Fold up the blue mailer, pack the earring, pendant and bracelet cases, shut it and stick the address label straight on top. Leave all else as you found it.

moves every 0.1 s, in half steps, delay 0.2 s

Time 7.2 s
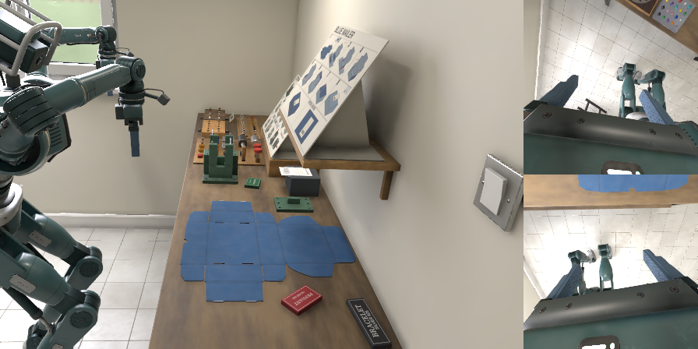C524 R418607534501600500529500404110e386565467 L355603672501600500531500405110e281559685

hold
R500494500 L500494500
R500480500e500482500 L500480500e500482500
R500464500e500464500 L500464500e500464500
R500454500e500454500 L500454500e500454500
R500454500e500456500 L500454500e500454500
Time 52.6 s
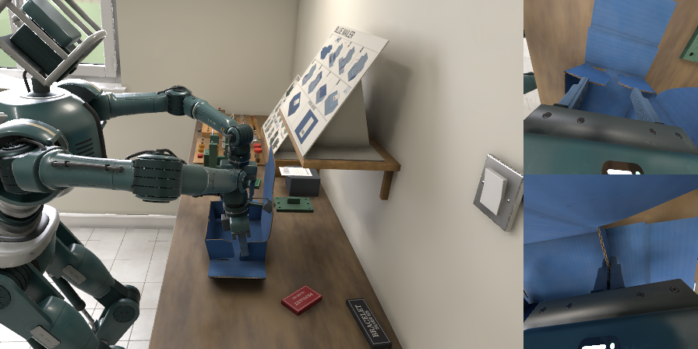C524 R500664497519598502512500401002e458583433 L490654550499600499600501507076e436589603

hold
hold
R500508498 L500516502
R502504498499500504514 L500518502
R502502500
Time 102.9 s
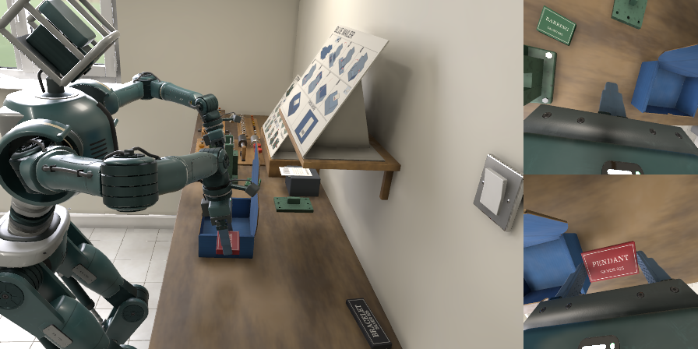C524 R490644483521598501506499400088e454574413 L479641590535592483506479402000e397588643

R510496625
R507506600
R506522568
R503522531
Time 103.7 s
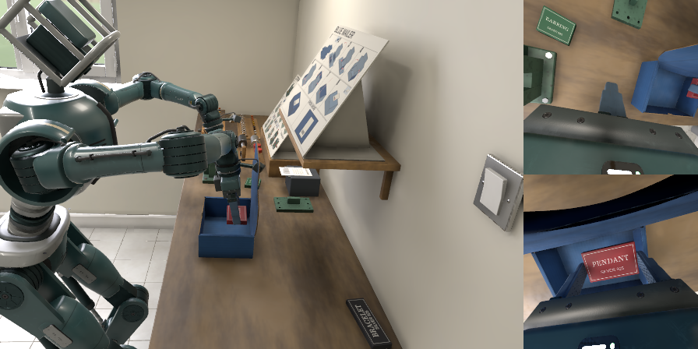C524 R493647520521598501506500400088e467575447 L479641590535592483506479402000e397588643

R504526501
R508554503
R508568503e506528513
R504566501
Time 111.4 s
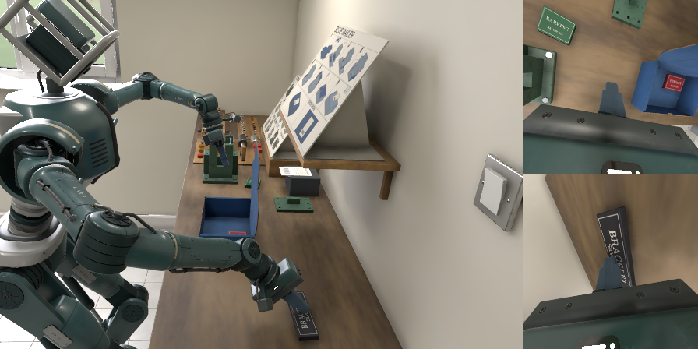C524 R536666448569572510429570489000e444597399 L478641590535592482506479402000e397588643

R484510500
hold
R496510499
hold
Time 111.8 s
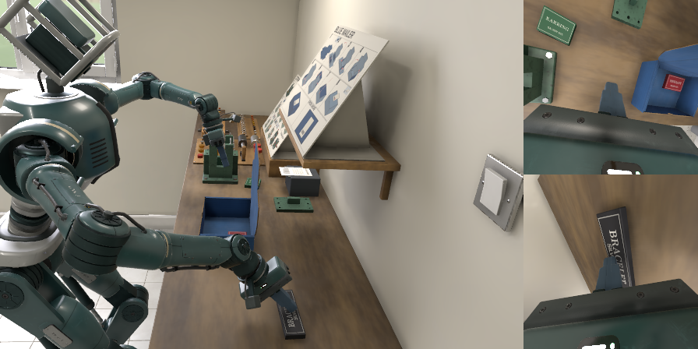C524 R531666448567573511427568489000e442595397 L478641590535592482506479402000e397588643

R496506499
R494490499
R492474501499500504540
R495474505494502515500
R497488508487504530540
R499498510484504538540
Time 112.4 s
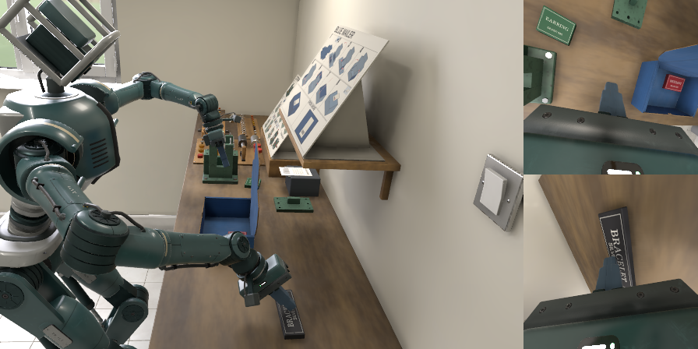C524 R530664448566575510426567489000e441594396 L479641590535592483506479402000e397588643

R497498510484504538540
R495498509484504538540
R497498510486504536536
R497500510486504538500
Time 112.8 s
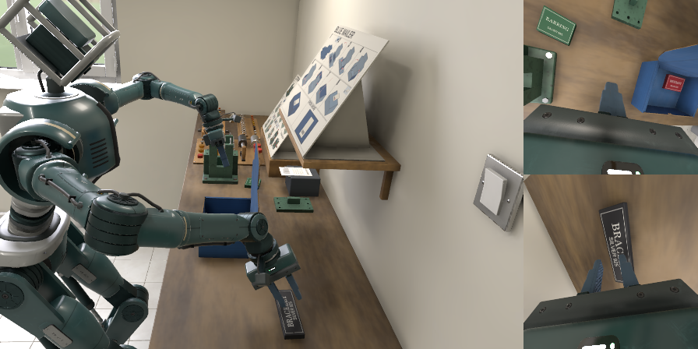C524 R529662450546589500412545485034e449590404 L479641590535592483506479402000e397588643

R497498508484504538500
R497498510484502538500
R499498510487502534500
R499500506491502521500
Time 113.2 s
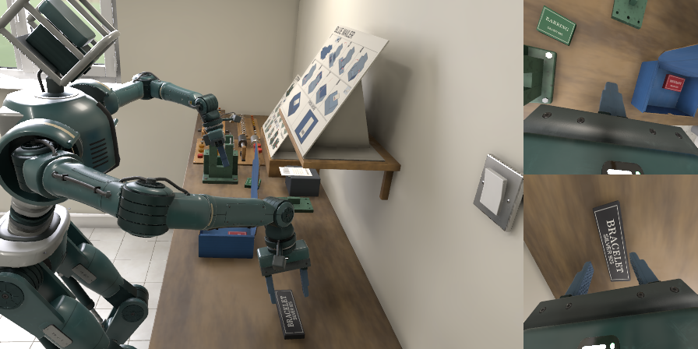C524 R528662452519598489403517485070e458588416 L479641590535592483506479402000e397588643

hold
hold
hold
R500500500500500500500
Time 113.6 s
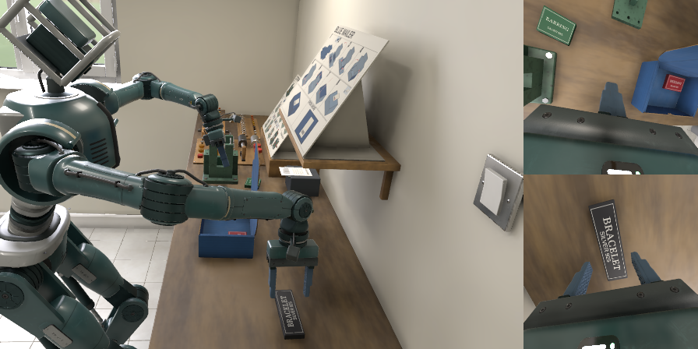C524 R528662454503598483401500485070e463589426 L479641590535592483506479402000e397588643

hold
R500504500
R498526498500502500500
R497548495500502500494
R497542495
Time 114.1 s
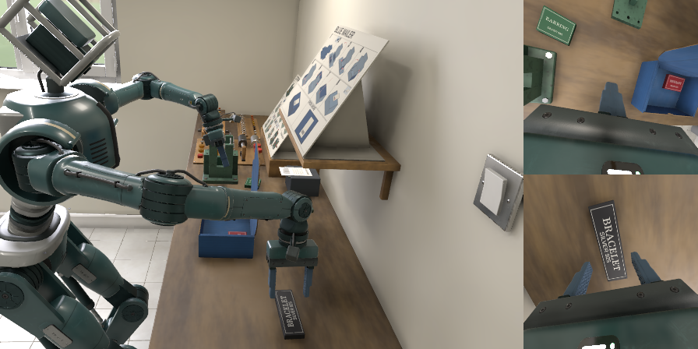C524 R528662454503598483401500485070e463589426 L479641590535592482506479402000e397588643

R500518498
R500504500500500500494
hold
R500500502500500500496
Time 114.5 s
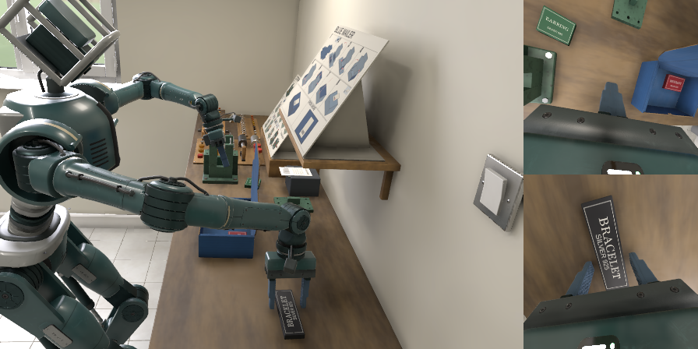C524 R527669453502598483401500486064e463593426 L479641590535592483506479402000e397588643

hold
R500500500500500500494
hold
R500500500500500500494
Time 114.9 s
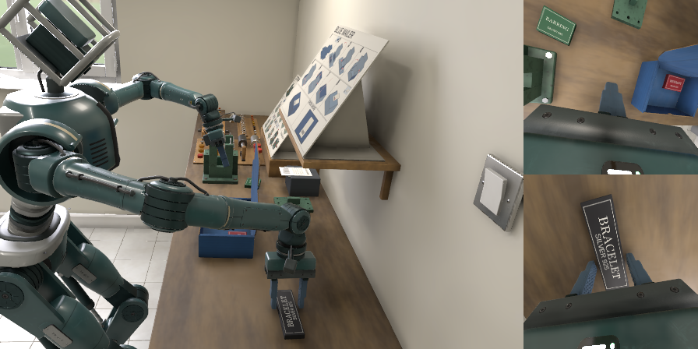C524 R527669453502598483401500486054e464593426 L479641590535592483506479402000e397588643

R500500500
R500500500500500500494
hold
hold
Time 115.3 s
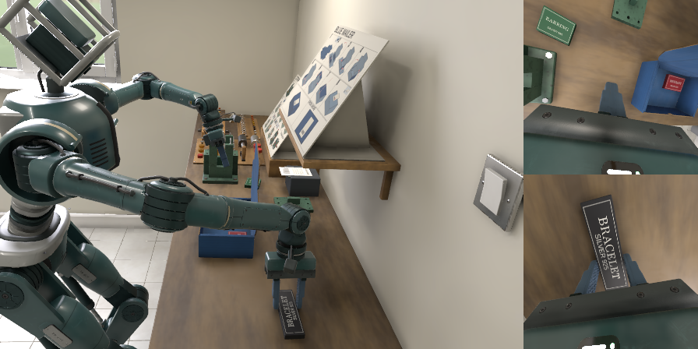C524 R527669453502598483401500486044e463593426 L479641590535592482506479402000e397588643

hold
hold
hold
R500500500500500500504
R500500498
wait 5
R488468498
R468440497
R430432496e465446436
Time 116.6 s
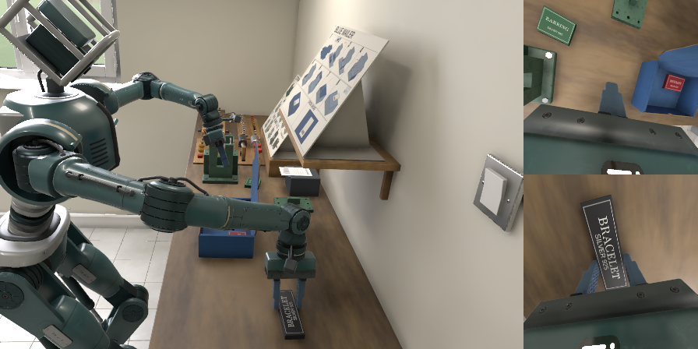C524 R527669453502598483401500486044e463593426 L479641590535592482506479402000e397588643

R394442494500502500500
R378446492
R375448495500504502500
R385454523
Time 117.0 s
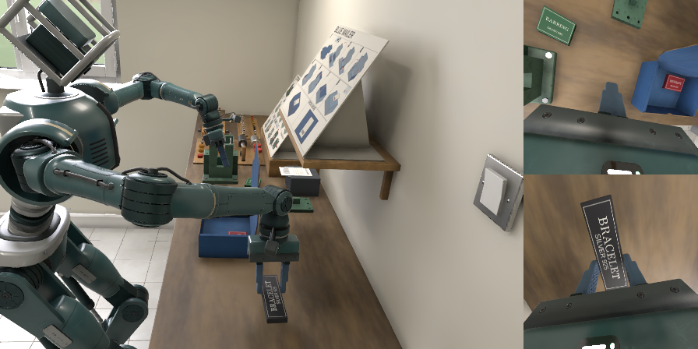C524 R514657452503598483401501486044e456584414 L479641590535592482506479402000e397588643

R403460556
R435474593500502502500
R464486620500504502500e555478575
R480494633e566482601
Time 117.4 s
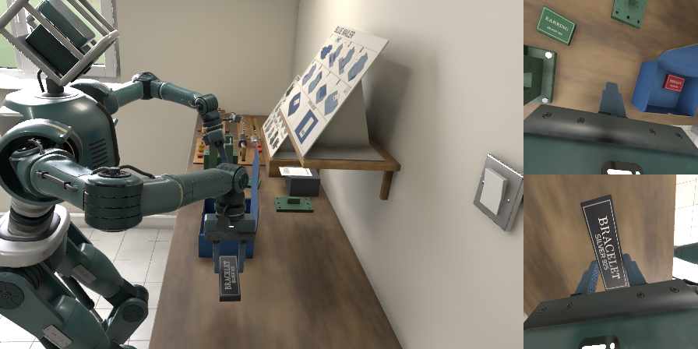C524 R490647457503598483401501488044e448579404 L478641590535592482506479402000e397588643

R484496635500502500500e560486610
R484496633502502500500e550492611
R484494633502502500500e541496615
R484496633500504500500e533502620
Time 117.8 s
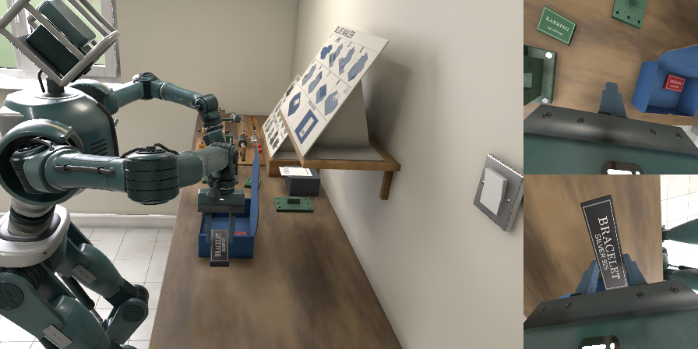C524 R484645483502598482400500490044e460576423 L479641590535592483506479402000e397588643

R484496633e522502623
R484494633502502500500e512504625
R485498625e500504619
R490514596e496514592
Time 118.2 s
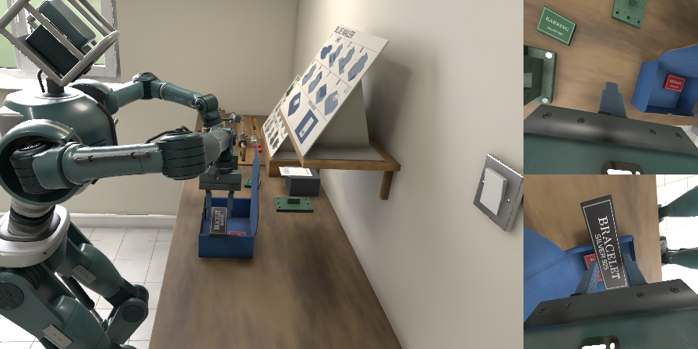C524 R480644512501598482400500493044e467575449 L479641590535592483506479402000e397588643

R495524560500502498500
R498518524
R499508506
hold
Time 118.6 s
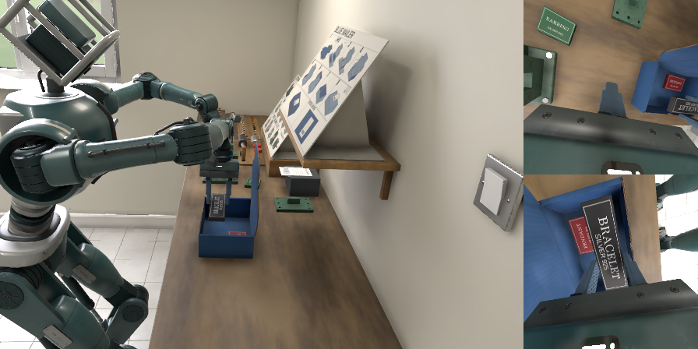C524 R477646533501598482400500494044e467578469 L479641590535592483506479402000e397588643

hold
hold
R506526499
R508552499
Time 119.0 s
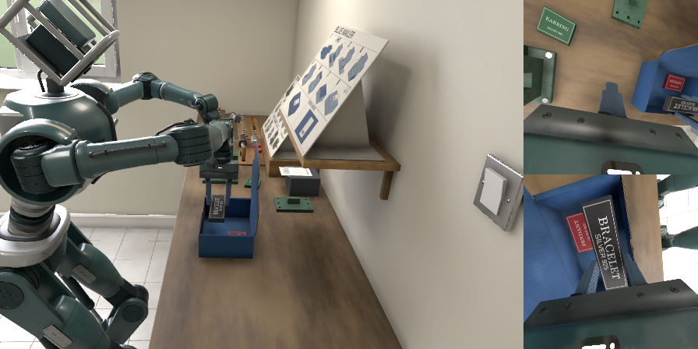C524 R477647534501598483400500494044e467578470 L479641590535592482506479402000e397588643

R506566501
R502562500
R500564500
R500560500
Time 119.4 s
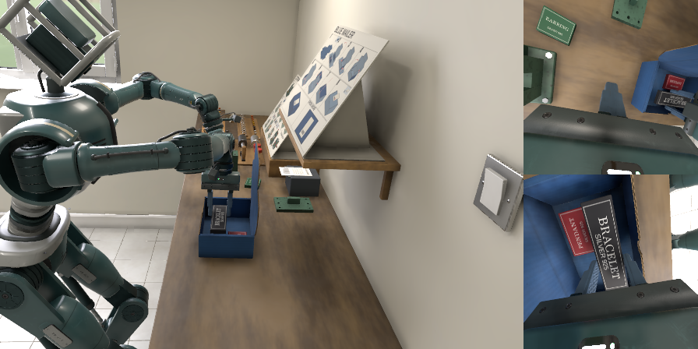C524 R479658534501598482400500494044e468583471 L479641590535592483506479402000e397588643

R500544500
R500526500500500500510
R500510500500500500506
hold
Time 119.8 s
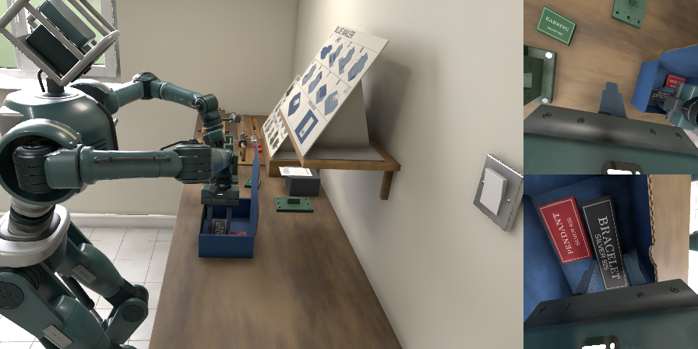C524 R479669534501598482400500494044e468590473 L479641590535592483506479402000e397588643

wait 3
R500500500
hold
hold
R500468500 L505504507500500500540
R500434500 L512508516500496500540
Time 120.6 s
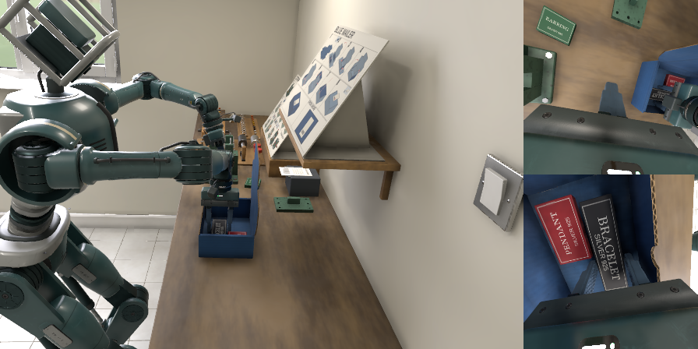C524 R479670534501598482400500494050e468591473 L479641590535592482506479402000e397588643

R502406498 L517512521502480502540
R502398488500498500500 L519512523503462505540
R507410456498482498500 L520512525503442509540
R509434425497464495500 L520514527502426510540e543490482
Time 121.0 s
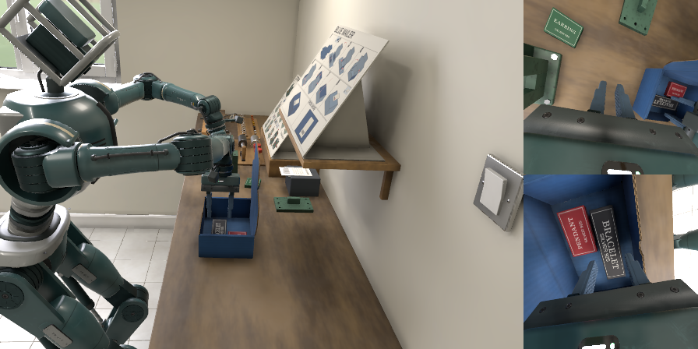C524 R479655534502598483400500494050e468584471 L481643593536592487516480403022e398588643

R511466401495446491500 L522514526502420512540
R513486389496432489500 L522512526500416512540
R511496384498426490500 L520512525499416510540
R513494385500426488460 L520512527497418510533
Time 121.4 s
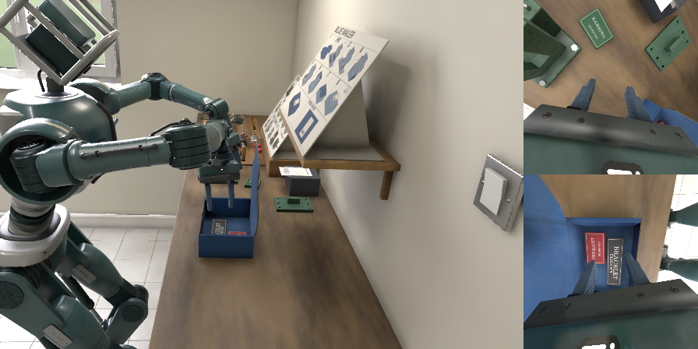C524 R481643517512598482407505464050e468574456 L486645599530595506565484426058e406587640

R511494384500426488460e451494355 L520512525495418509500
R511494386502426488460e431504350 L520512525493418507500e538500475
R511496388504424488462e410520345 L520512525491418507500e534500477
R513496389506424489500 L520512525491416505500
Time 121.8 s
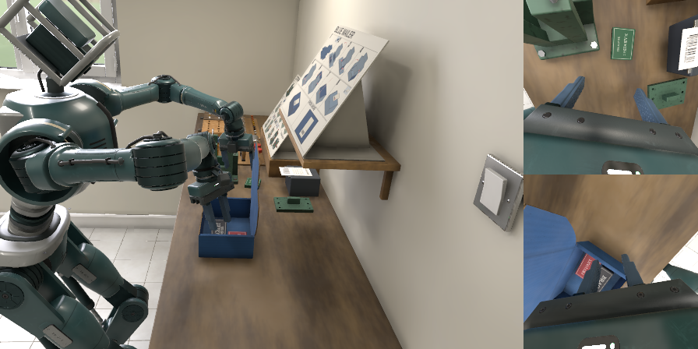C524 R484641492528596493441512420034e461572426 L491648604516597517597488477094e416587635

R512496407508426489500 L520512525491418503500
R508496432507432491500 L520514525490420502500
R504498462505456493500 L522514528488418500500
L522514526490418499500
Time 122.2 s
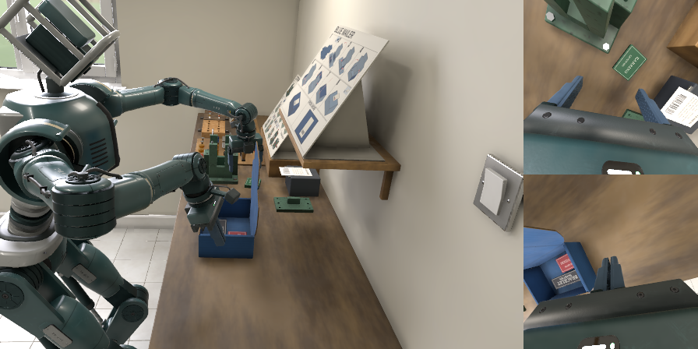C524 R486640470534593516492520402000e439579396 L495651610502599515592492538095e423588630

L522514528490418497500
R500500500498500502500 L520512525491418495500
L520512525491418493500
R500500500500500500500 L523512524493424493500
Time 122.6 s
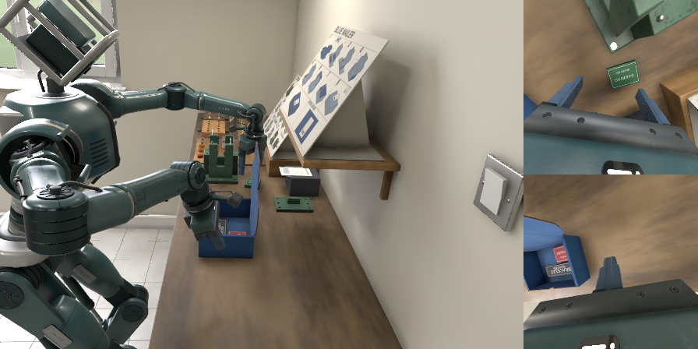C524 R487640467534592522505521402000e431582390 L500654615497600505554497584095e427591626

L517512521497452495500
R500500500 L514508516499480496500
L507504509500496498500
hold
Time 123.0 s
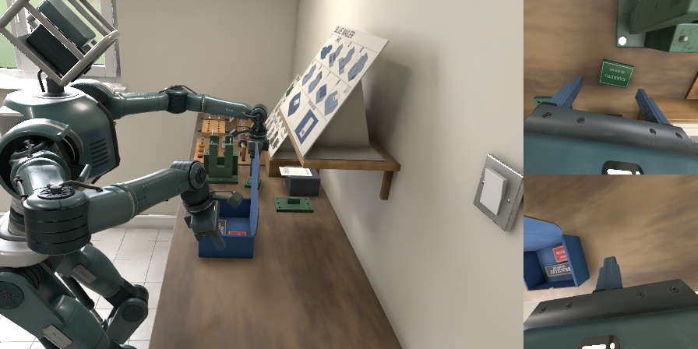C524 R487640467533592522505521402000e431582390 L504657620499600500512500599095e428594624

hold
hold
L501526504
L503552509
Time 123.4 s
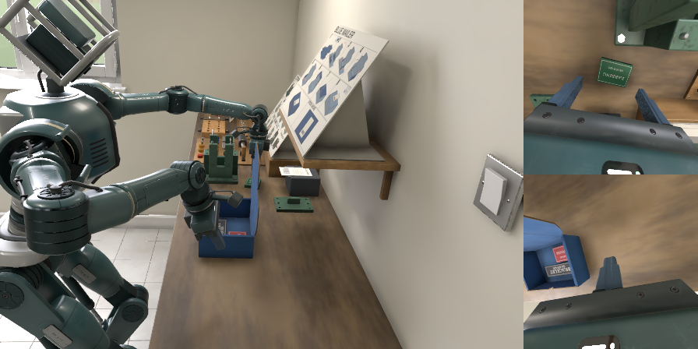C524 R487640467533592522505521402000e431582390 L504657621500600500511500599095e429594624

L503566509
L501560506500502500494
L502538502
L502518500500500498494
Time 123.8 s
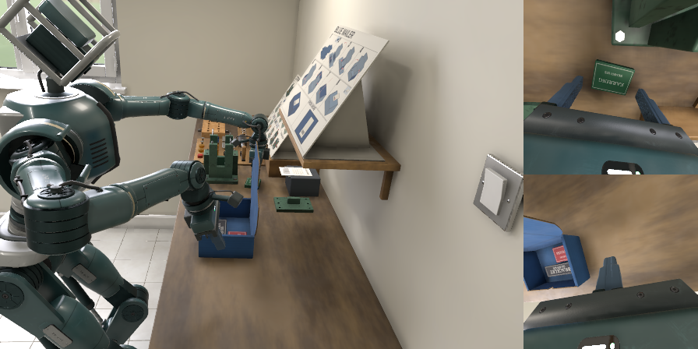C524 R487640467533592522505521402000e431582390 L505668622500600500511500599095e430598622

L500506500500500498494
L498502500500500500494
L500500500500500500496
L500500500500500500494
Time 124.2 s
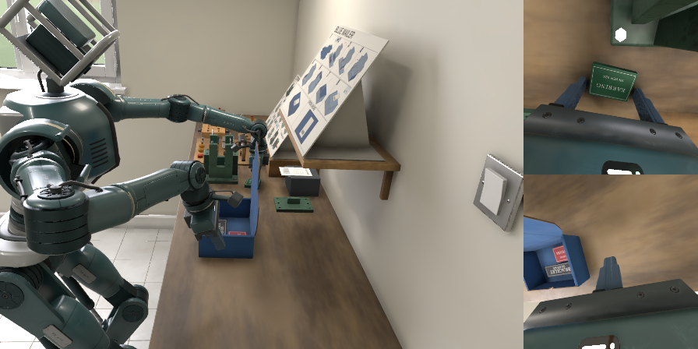C524 R487640467533592522505521402000e431582390 L505672622500600500512500599080e430601622

hold
L500498500500500500494
hold
L500500500500500500494
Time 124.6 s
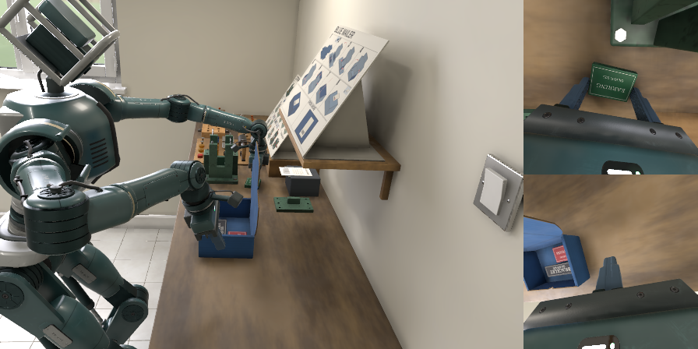C524 R487640467533592522505521402000e431582390 L505672622500600500512500599070e430601622

hold
L500500500500500500494
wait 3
L500484500
L500468500
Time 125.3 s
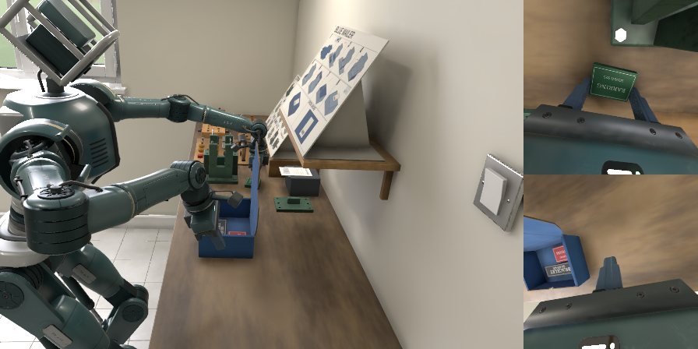C524 R487640467533592522505521402000e431582390 L505672622500600500512500599068e430601622

L500454500500502500500
L500448498500512502500
L498444498501540504500
L498442498501568504500
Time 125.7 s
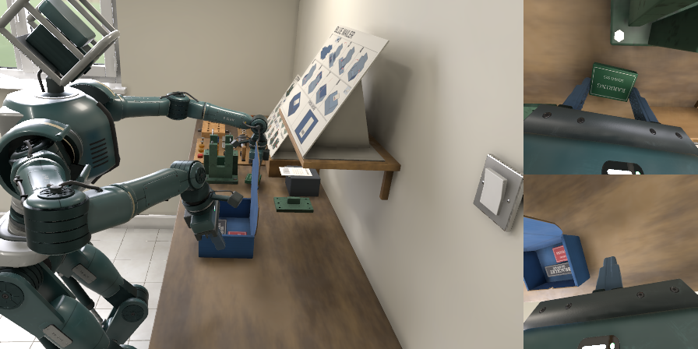C524 R487640467533592522505521402000e431582390 L505666622500600500513500599068e430598623

L493444493501582504500
L488450484501584504500e495470509
L482458475503586505500e486472512
L473470466503584505500e481480517
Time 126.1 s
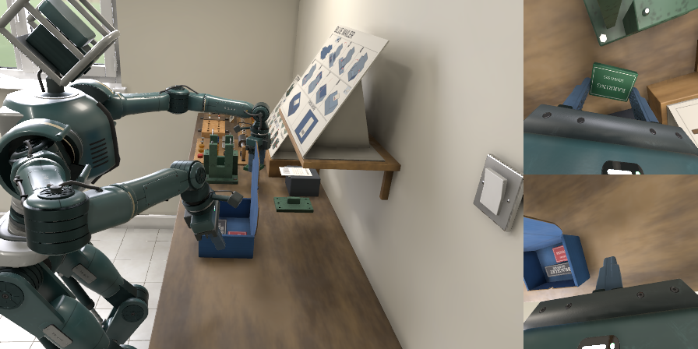C524 R487640467533592522505521402000e431582390 L504654621498600502552500585068e430593623

L468484459504582503500e479488521
L466492458504582503500
L466498456504584503500
L466500455504584501500
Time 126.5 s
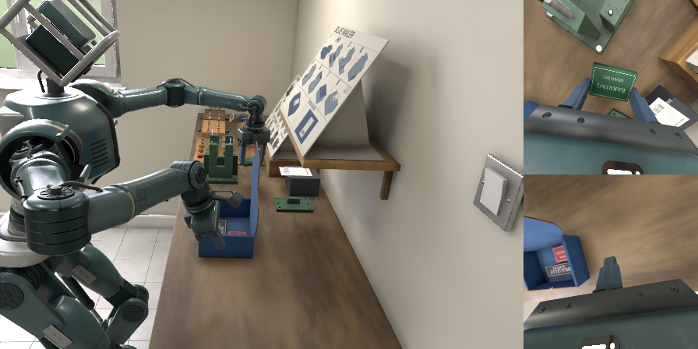C524 R487640467533592522505521402000e431582390 L499647615498600507592500538068e426588627

L464502456504584499500
L464500456504584499500
L466500455504584499500
L468500455504582499500
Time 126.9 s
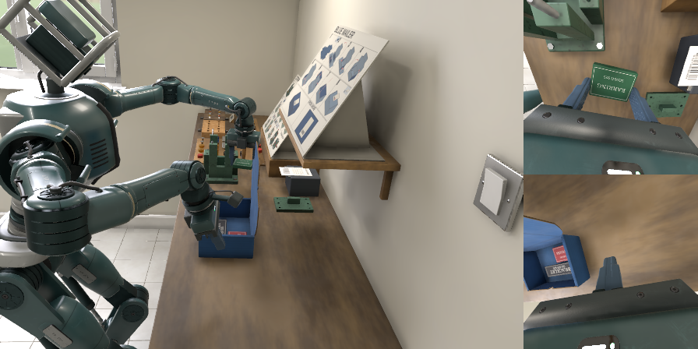C524 R487640467533592522505521402000e431582390 L491647605503599511597500477068e420588631

L469500453505584497500e482494511
L473500449503584496500e484494510
L481500449501582496500e491496505
Re500496500 L488500446501580496500
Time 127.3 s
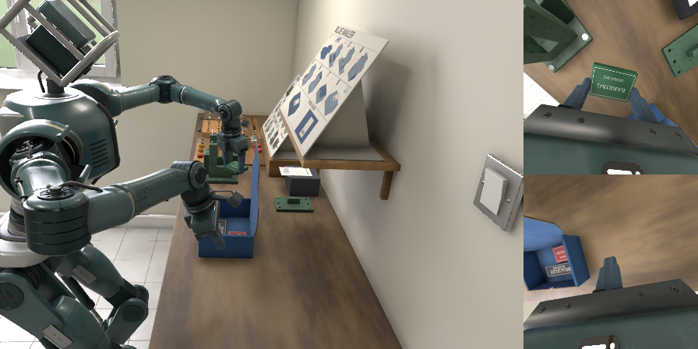C524 R487640467533592522505521402000e431582390 L484646595512599510565500424068e416587634

L494498446501562496500
L500498445500542498500
L506500444500522500500
L513498443
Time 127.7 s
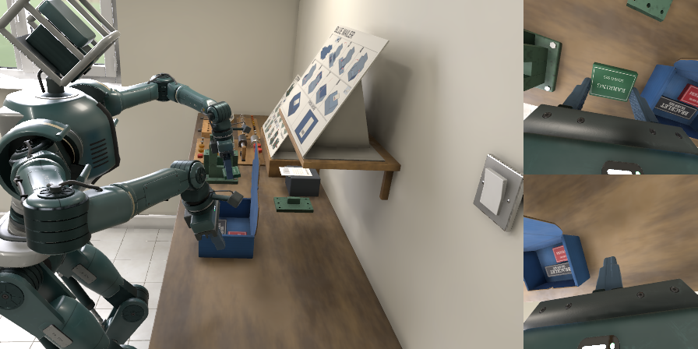C524 R487640467533592521505521402000e431582390 L481646584519598503515500401068e415586635

L512496445
L512496445
L512496445
L512498445500500498500
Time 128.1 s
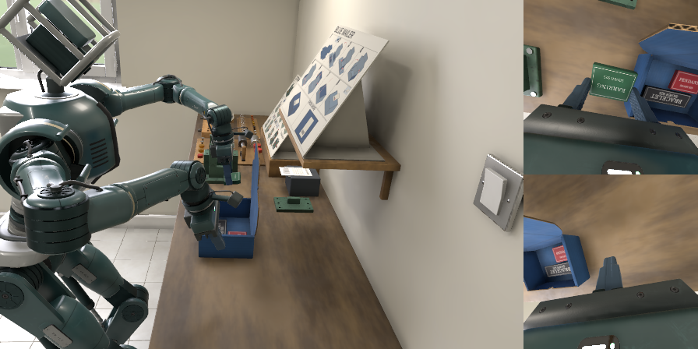C524 R487640467533592521505521402000e431582390 L483646572519598501505500400068e423586629

L512498445
L512496445
L512496445
L512496445
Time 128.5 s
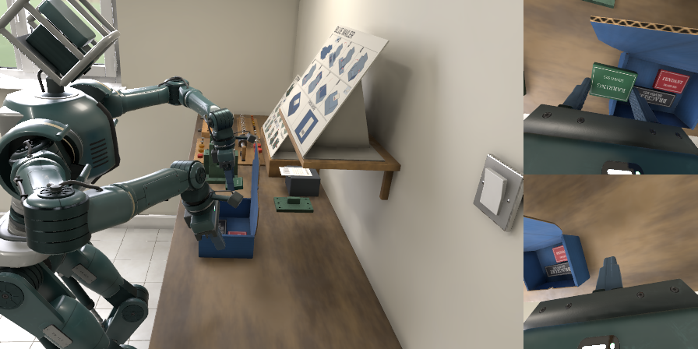C524 R487640467533592521505521402000e431582390 L485645560519598501506500400068e431586622

L512498445
L512498447
L511498455
L507498467
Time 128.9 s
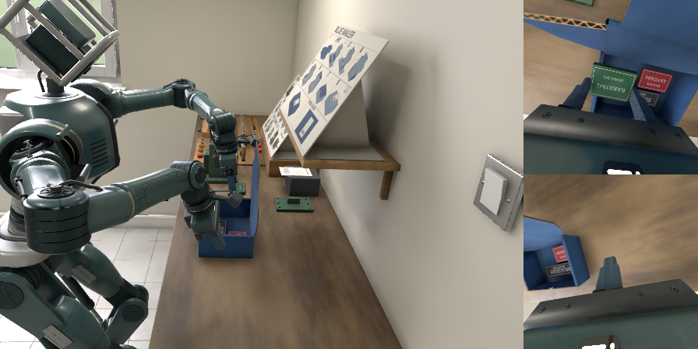C524 R487640467533592521505521402000e431582390 L487645548519598501505500400068e438585613

L505498482
hold
hold
hold
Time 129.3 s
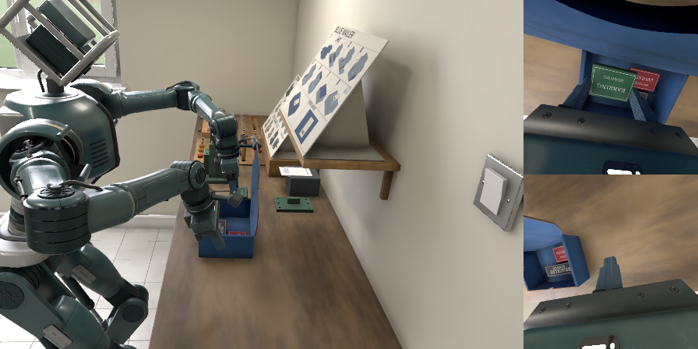C524 R487640467533592521505521402000e431582390 L489644541519598501505500400068e441585607

L502520500
L506542499
L508560499
L508568499
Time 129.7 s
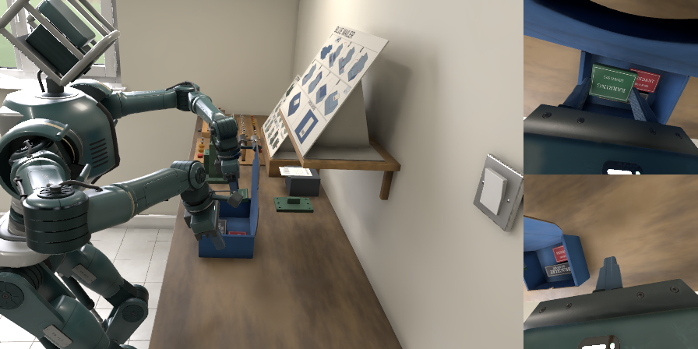C524 R487640467533592522505521402000e431582390 L489647541519598501506500400068e442586607

L504572499
L502570500
L500560500
L500546500
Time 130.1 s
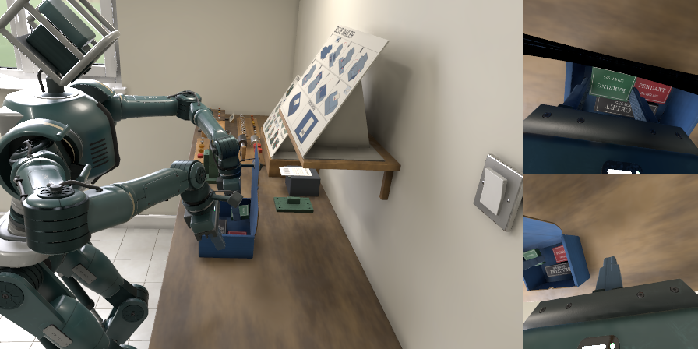C524 R487640467533592521505521402000e431582390 L491661540519598501505500400068e443593605

L500530500502500500500
L500520502502500500510
L500514500500500500506
hold
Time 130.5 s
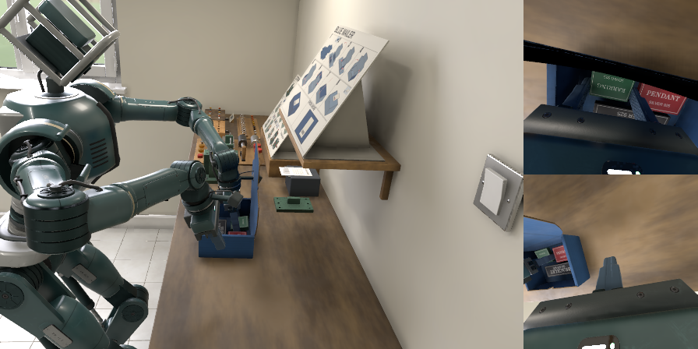C524 R487640467533592522505521402000e431582390 L491670540519598501505500400068e443598604

hold
hold
hold
R525500510510500501500 L500474502
R549498522520500501500 L500440500
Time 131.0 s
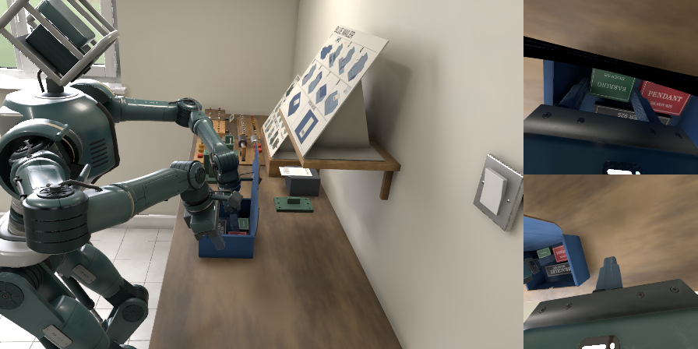C524 R486640467533592522505521402000e431582390 L491671540519598500505499400074e443599604

R570498531524500502500 L500406498
R581496536524500502500 L492396499
R588498535524500502500 L462414500500500498500
R586498535524500500500e543502535 L425442501
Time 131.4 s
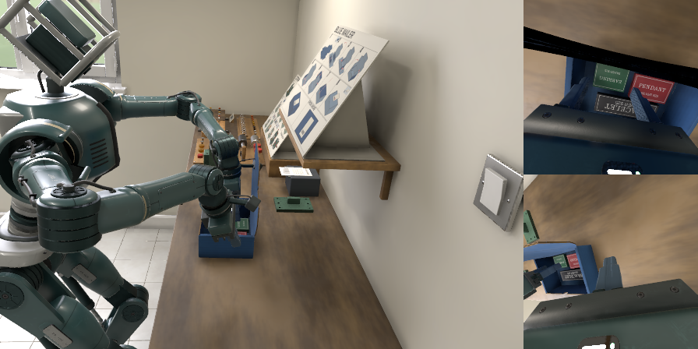C524 R498640472532588534505534406000e435582392 L490657540519598501505500400074e443593605

R565498550518500499500 L401474499500500498500
R543500567512500500500 L399500501501498496500e479488531
R518502567508500501500 L429530501
R498500554 L464550501
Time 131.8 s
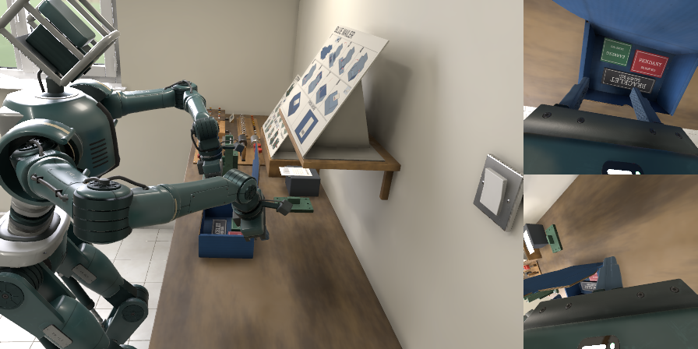C524 R513639482531582547505548412000e445583400 L474646540522598501505500400074e439586611

R475500531 L488548500
R455500514 L496534499
R447498502 L498518500
R447500502
